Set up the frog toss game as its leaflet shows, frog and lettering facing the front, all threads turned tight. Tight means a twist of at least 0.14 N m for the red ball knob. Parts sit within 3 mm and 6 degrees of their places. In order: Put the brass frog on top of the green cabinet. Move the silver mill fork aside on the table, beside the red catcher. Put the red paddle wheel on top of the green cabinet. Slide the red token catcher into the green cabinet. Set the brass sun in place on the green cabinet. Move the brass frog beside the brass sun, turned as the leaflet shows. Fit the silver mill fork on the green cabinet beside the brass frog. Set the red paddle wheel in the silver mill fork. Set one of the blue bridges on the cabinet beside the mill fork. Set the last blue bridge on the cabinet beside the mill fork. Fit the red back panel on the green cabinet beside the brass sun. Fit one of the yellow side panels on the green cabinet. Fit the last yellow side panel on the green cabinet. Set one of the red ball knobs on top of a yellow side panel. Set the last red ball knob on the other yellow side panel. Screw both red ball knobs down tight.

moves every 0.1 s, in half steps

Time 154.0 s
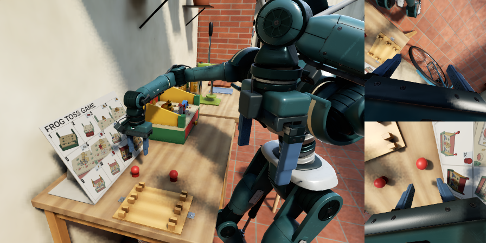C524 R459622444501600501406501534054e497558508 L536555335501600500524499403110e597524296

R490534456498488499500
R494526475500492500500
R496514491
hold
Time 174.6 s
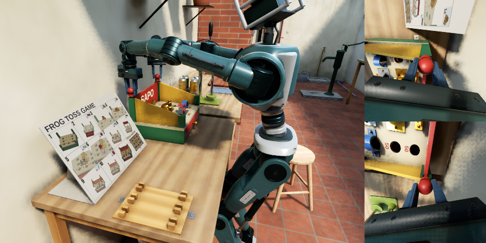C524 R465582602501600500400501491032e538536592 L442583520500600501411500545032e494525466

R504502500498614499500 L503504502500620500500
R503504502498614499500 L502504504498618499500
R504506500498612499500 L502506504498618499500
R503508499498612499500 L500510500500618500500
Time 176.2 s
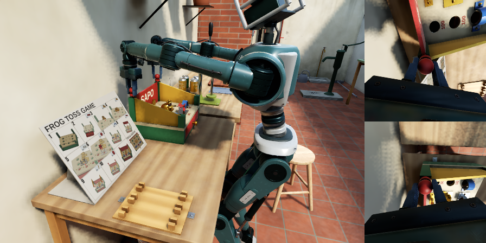C524 R465583602500600500600500498032e538537592 L442583520499600500576500435032e493530464

R500508496497612498500 L500510500500618500500
R500508496497612498500 L500510500500618500500e497500493
R500508496498612499500 L500510500498618499500
R500508496499608497500 L500508500498614499500
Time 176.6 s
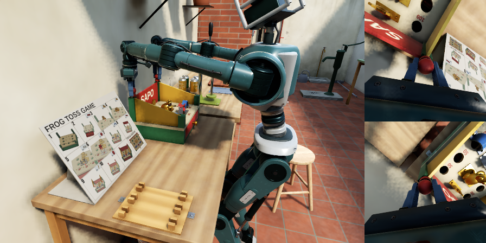C524 R465583602500600500560500420032e539537593 L442583521499600500491500400032e492530463

R499502497497588498500 L500502500498594499500
R499494497497564498500 L498496499498568499500
R499494497498534499500 L500494500500538500500
hold
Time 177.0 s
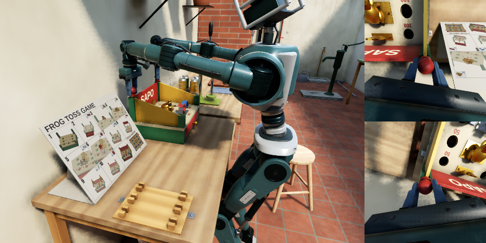C524 R465583602501600500525500403032e538537592 L442582521499600501451500413032e492530463

hold
hold
L500488500
L502480501
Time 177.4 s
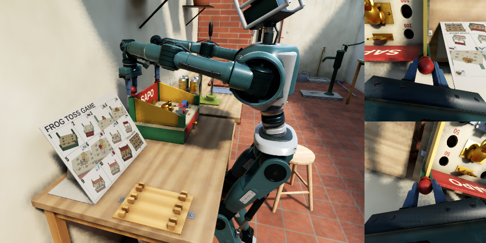C524 R465583602501600500525500403032e538537592 L442581521499600501451500413032e492530463

L502482501
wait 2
L501500498
hold
L499500497500496500500
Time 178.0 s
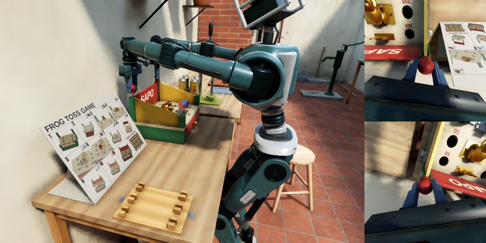C524 R465583602501600500525500403032e538537592 L442579521499600501451500413032e492529463

L498500499500478500500
L500500500500452500500
L502500501500422500500
L500500500500398500500
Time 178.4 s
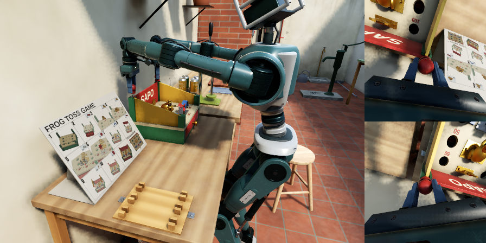C524 R465583602501600500525500403032e538537592 L442579521499600500491500400032e493529464

L500500500500386500500
L500500500502384501500
L501500498502384501500
L499500497500382500500
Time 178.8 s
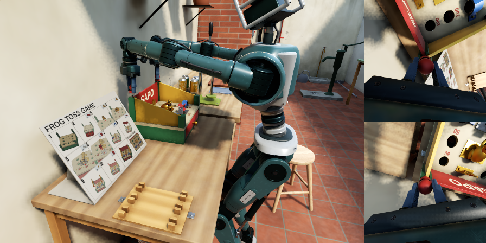C524 R465583602501600500525500403032e538537592 L442579521499600500568500427032e493528464

L498498499500382500500
L500500500500384500500e506492509
L499500497500384500500
L499498497500382500500
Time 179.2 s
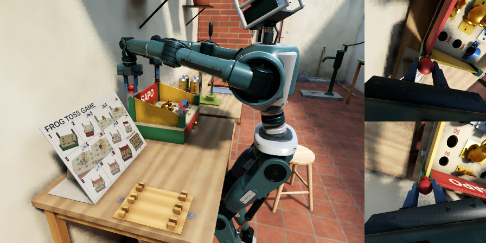C524 R465583602501600500525500403032e538537592 L442579521500600499600500502032e494527466

L501498498502382501500
L499500497502382501500
L499500497500382500500
L501500498500384500500
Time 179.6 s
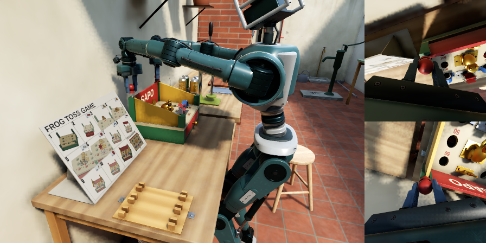C524 R465583602501600500525500403032e538537592 L442579521501600500564500577032e494527466

L503500499500384500500
L501498498500382500500
L501500498500382500500
L501498498500382500500
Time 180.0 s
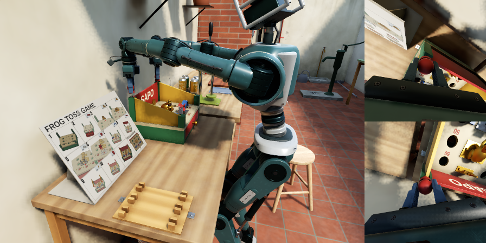C524 R465583602501600500525500403032e538537592 L442579520501600500486500599032e494526466

L501500498500382500500
L501498498500382500500
L501500498500384500500e503488502
L501498498500384500500
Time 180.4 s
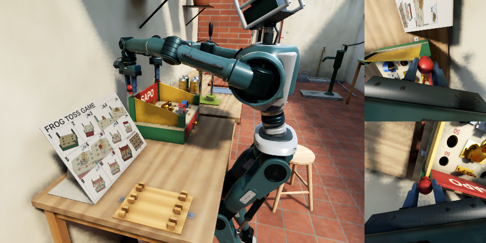C524 R465583602501600500525500403032e538537592 L442579520501600501417500555032e494524465

L502498501500382500500
L502498501500386500500
L502500501500408500500
L501500498500432500500
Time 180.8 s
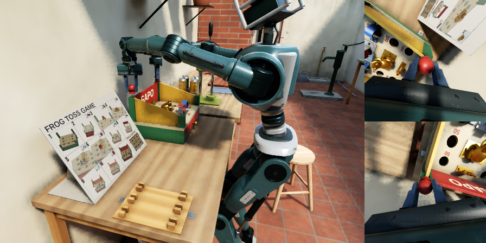C524 R465583602501600500525500403032e538537592 L442579521500600501401500485032e495523466

L501500498501464498500
hold
L501500498500498500500
hold
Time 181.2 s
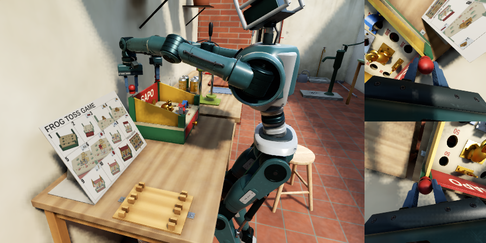C524 R465583602501600500525500403032e538537592 L443579521501600501403501475032e495523466

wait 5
L501500498
hold
hold
L498506499
L496512500
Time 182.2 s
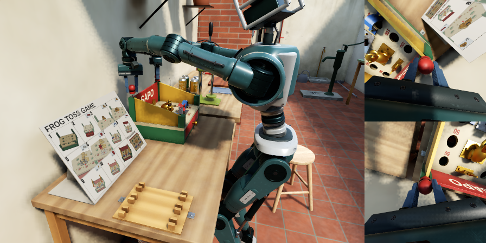C524 R465583602501600500525500403032e538537592 L442579520500600501403501475032e495523466

L498516499
L500512500
L498506499
L500502500
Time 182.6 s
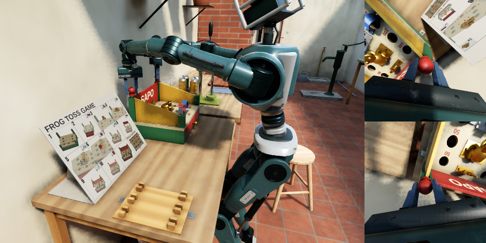C524 R465583602501600500525500403032e538537592 L442582520500600501403501475032e495524466

hold
hold
L501504498
L501506498
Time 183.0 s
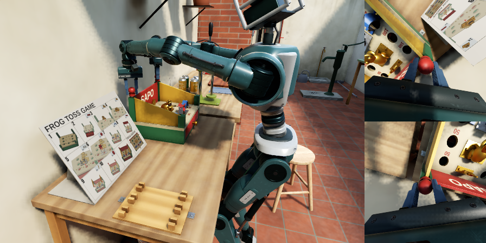C524 R465583602501600500525500403032e538537592 L442583521500600501403501475032e494524466

L501506498
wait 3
L501502498
L502502501
hold
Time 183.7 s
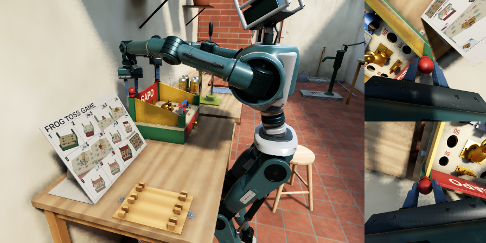C524 R465583602501600500525500403032e538537592 L442583521500600501403501475032e494524465

L500502500
L499504497
L500502496
L503502495
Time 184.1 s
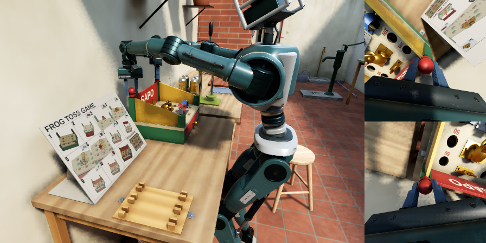C524 R465583602501600500525500403032e538537592 L442583520500600501403501475032e494524465

L503502499
L501504503
L501508503
L500510500
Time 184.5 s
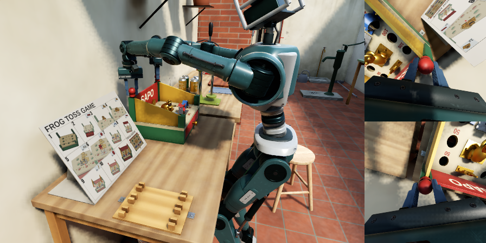C524 R465583602501600500525500403032e538537592 L442583520500600501403500475032e494524465

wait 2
R499494497 L501506498
L501502498
L502502501
L502502504
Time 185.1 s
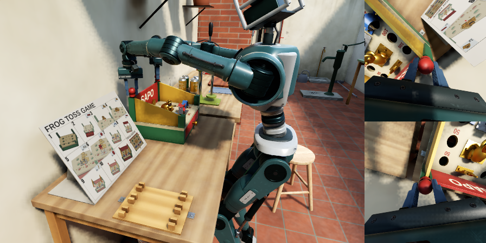C524 R465583602501600500525500403032e538537592 L442583520500600501403501475032e494524465

L501502503
L497502501
L498502496
L500502493
